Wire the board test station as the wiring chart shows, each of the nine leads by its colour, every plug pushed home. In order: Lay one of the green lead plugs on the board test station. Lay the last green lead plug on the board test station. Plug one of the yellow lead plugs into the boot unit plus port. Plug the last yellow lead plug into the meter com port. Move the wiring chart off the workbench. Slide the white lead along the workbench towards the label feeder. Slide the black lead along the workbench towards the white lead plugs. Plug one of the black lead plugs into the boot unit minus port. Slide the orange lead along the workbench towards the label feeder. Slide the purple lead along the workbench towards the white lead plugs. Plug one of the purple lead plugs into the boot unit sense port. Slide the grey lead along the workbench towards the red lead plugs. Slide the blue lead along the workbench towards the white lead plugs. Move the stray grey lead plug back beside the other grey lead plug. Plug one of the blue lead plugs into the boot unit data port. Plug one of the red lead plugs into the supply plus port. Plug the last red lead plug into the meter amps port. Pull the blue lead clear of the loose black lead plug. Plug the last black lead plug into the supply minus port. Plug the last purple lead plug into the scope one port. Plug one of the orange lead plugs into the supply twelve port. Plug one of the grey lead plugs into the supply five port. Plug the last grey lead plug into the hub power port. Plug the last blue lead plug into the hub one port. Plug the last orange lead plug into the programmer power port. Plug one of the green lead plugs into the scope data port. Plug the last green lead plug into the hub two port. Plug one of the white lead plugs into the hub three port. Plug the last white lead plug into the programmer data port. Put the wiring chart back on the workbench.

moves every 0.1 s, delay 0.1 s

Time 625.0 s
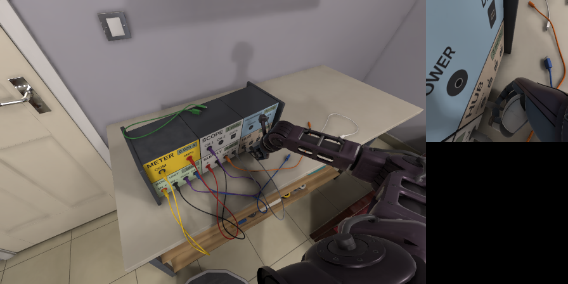C547 R533629361427566515566564539000t514530590i515548592m506538553r491536547l482535543e594574296 E478547

R494499506495504497500
R494499506497503498500
R494500506
R494500507
R493500508
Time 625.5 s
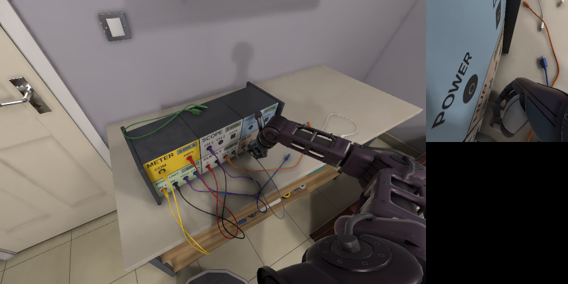C547 R532629362430570514570564532000t512531590i515548592m506538553r491536547l482535543e591576299 E478547

R492499508
hold
hold
R496499502t503511494i502488493
R498499500t501502499i501498499
